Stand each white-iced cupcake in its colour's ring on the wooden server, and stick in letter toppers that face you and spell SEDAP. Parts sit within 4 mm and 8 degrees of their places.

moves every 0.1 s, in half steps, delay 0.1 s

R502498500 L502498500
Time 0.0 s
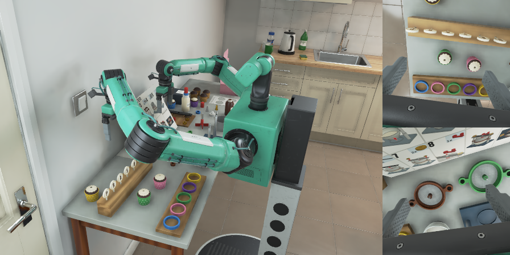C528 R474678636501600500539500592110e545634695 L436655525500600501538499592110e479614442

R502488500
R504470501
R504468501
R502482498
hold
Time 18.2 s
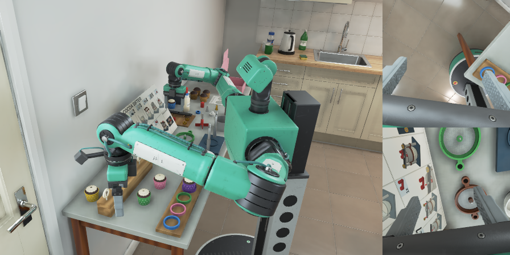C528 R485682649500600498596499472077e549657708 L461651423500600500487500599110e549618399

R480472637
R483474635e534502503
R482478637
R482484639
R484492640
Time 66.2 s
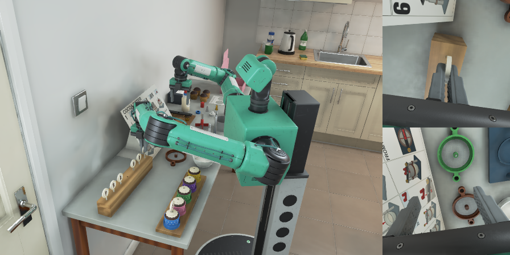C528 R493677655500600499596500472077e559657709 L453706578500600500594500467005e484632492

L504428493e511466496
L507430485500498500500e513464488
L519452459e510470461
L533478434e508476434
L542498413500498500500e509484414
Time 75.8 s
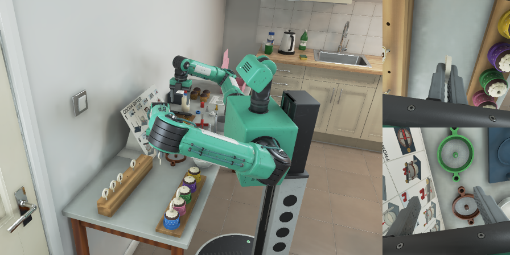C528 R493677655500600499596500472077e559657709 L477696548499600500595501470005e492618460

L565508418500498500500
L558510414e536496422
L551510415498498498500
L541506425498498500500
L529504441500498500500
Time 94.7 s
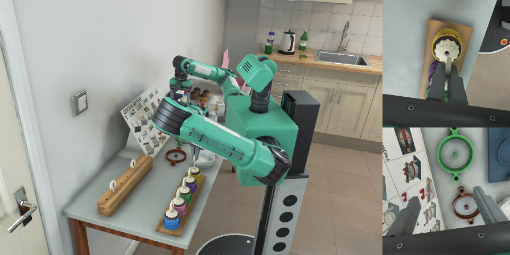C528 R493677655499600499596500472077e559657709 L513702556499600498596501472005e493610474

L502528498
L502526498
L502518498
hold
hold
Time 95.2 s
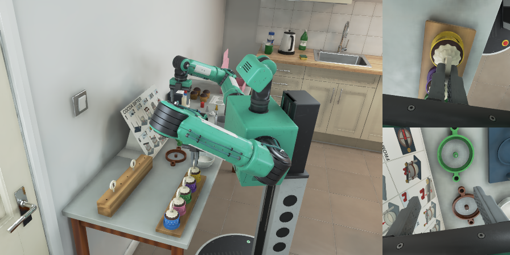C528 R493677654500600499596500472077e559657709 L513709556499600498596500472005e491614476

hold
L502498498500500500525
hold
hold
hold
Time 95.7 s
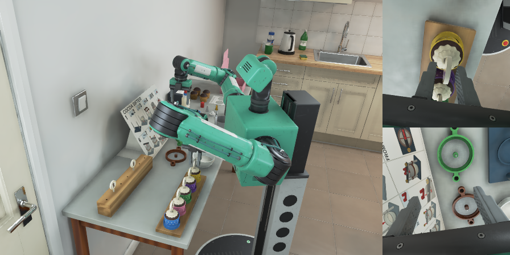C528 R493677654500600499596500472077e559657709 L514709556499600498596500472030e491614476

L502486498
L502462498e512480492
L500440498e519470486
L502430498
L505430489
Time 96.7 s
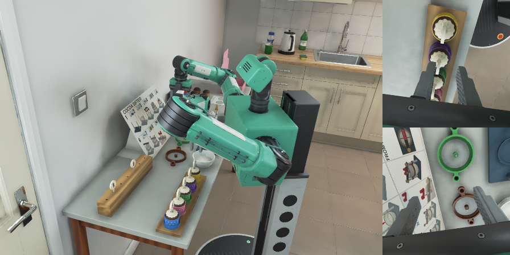C528 R493677654500600499596500472077e559657709 L515684547499600498596501472030e500604459

L513448433500500500537e541494423
L510458445
L506472462
L504486482
L503496495498500500500
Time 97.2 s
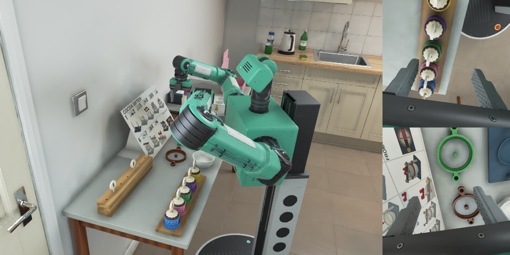C528 R493677654499600499596500472077e559657709 L517672532499600499596501472077e510602441

hold
L502500498
hold
hold
L502500498
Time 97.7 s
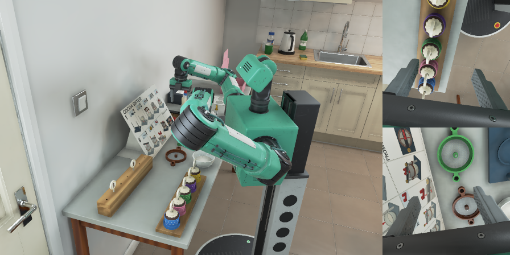C528 R493677655500600499596500472077e559657709 L517671531499600498596500472077e510602441

hold
hold
hold
hold
hold
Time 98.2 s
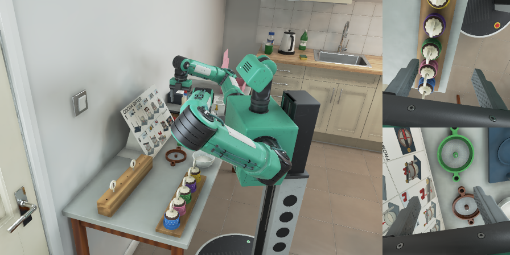C528 R493677654500600499596500472077e559657709 L517671531499600498596500472077e510602441

hold
hold
hold
hold
hold
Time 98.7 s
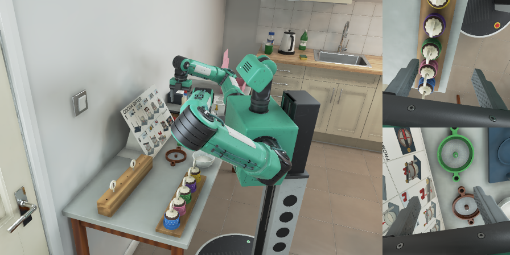C528 R493677654500600499596500472077e559657709 L517671531499600498596500472077e510602441

done
